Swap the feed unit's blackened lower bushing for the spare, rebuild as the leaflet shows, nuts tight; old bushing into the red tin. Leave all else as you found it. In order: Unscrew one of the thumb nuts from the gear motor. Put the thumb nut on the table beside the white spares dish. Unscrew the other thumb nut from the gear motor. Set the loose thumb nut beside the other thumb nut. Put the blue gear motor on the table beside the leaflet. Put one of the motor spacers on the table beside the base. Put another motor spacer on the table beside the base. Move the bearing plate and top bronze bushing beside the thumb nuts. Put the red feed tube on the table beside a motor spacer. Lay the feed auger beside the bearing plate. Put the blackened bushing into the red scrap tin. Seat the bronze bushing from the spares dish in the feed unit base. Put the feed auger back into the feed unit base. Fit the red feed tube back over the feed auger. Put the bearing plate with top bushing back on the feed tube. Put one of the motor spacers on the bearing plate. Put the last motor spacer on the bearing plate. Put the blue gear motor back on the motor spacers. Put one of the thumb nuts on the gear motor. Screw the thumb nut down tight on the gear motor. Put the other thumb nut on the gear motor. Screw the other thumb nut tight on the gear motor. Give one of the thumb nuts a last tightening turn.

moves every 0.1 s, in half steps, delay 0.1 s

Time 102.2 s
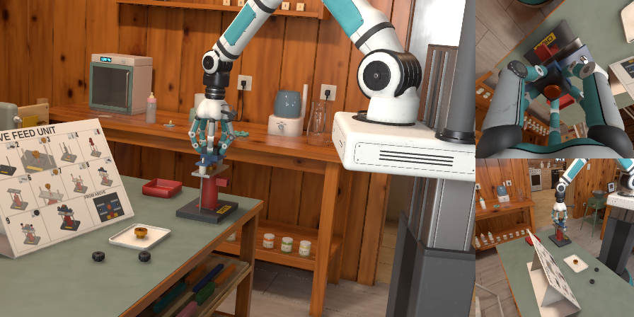C512 R487591689500600500406500534050t500466647i528491647m518527648r481527648l470490647e542458640

Rt500513494i485505492m490483490r510484491l516505492
Rt500526485i470510479m480469476r520470477l532510479
Rt500535478i461513468m474461465r526461465l541513467
Ri460513468m476462466r524462467
Ri463510471m482466473r517466473l542511468
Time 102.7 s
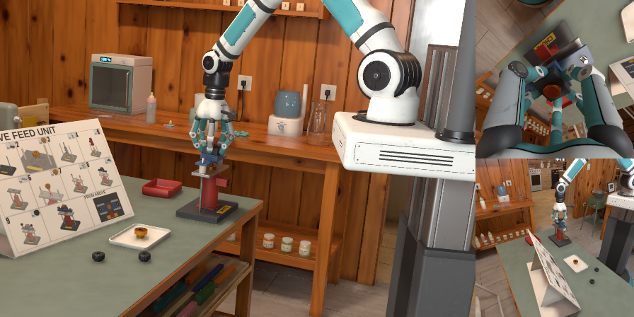C512 R487592689500600500406500534041t500467646i525493644m509524644r490524643l471492646e542458640

Rm485466474r516466474
Rm487466475r514466475l542511467
hold
R503496499
R503488499i463509472m488465475r513465475
R503478499
R503464499
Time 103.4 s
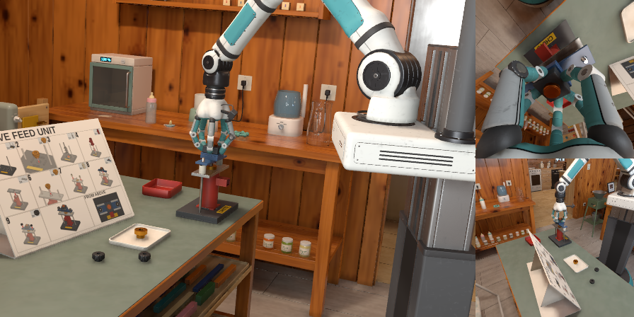C512 R487590689500600500406500534040t500467646i525493644m508524643r491524643l471492646e543457640

R501454498m489465476r511465475l543510466
R495452496498498499500
R484458492498494499500
R463470485500490500500i462508472m491465477r511465476l543511466
R443482475502488501500
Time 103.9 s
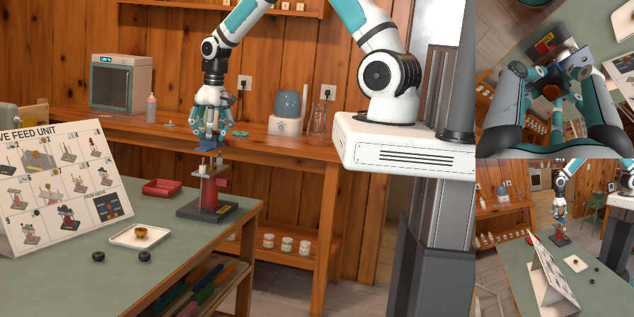C512 R481580687500600500404500529040t500467646i525493644m508524643r491524643l471491646e544454636

R424500468500484500500
R415518464500480500500t500535478m492465478r510465477l543511465
R417540465500480500500
R425554467501480503500
R438570473501478503500m493465478r509465477l543511464
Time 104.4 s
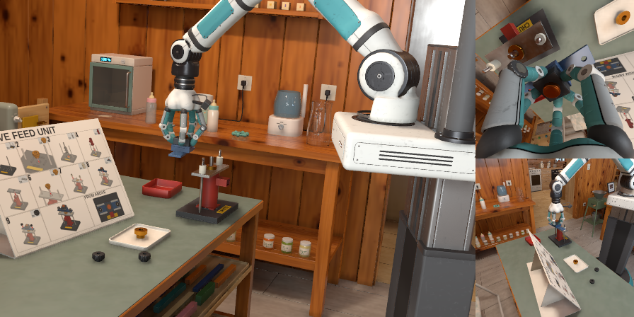C512 R461589679500600500401500513040t500467646i525493644m508524643r491523643l471491646e531465636

R450582479500478500500
R463590485500480500500m494465479r508465478l544511464
R473592487501480503500
R482590491501480503500
R489582495501482503500m495465480r507465478l544512463
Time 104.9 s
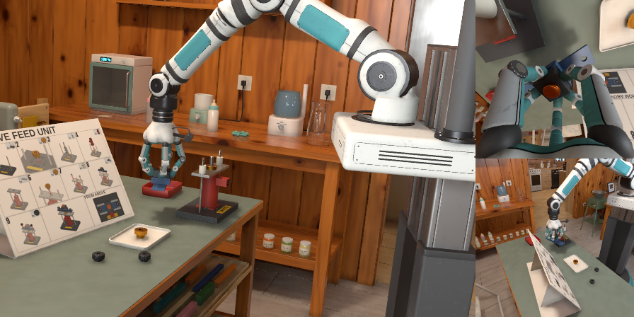C512 R451614675500600500400500494040t500467646i525493644m509524643r491523643l471491646e518483638

R495566497502486501500
R499548497500490500500
R501530498500492500500t500536477i462508471m496465480r506465478
R503518499
R503512499501496503500m497465481r505465479l544512462
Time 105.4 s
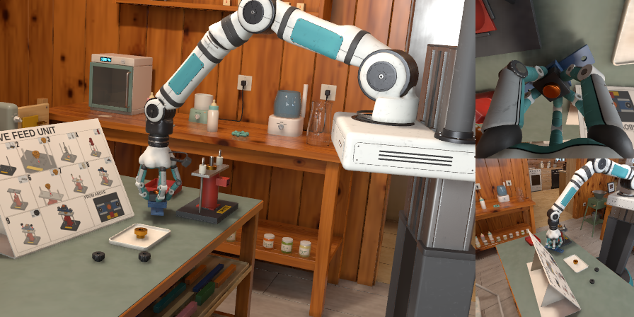C512 R450628674500600500401500485040t500467646i525493644m509523643r491523643l471491646e514493640

R501508498
hold
Ri461507471m498465481l545512461
R502494501r504465480
hold
Rm499465482r503465480
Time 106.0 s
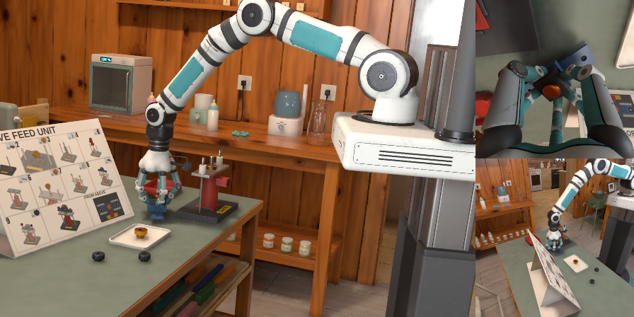C512 R450629674499600500401499484040t500466646i525492644m509523644r490523643l471491646e514494640

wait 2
R501498498502498496500m500465482l545511460
R499502497m501465483r502465481
R500504496504498497500
R501504498
R503504499
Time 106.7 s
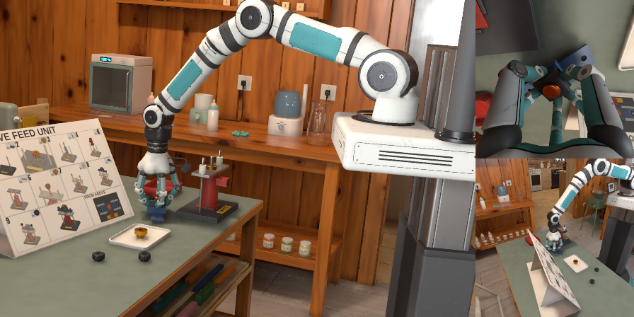C512 R449631674501600502402502482040t500466646i525492644m510523644r490523644l471491646e513496639

R503504499t500529484i469507480m499472487r503472486l538510472
R503500499t500511496i488502495m498492497r502491497l515504493
R503498499t500499500i499500500m499500500r499500500l499500500
Ri501500500m501500500r499500500
Rm501500500r499500500l499500500
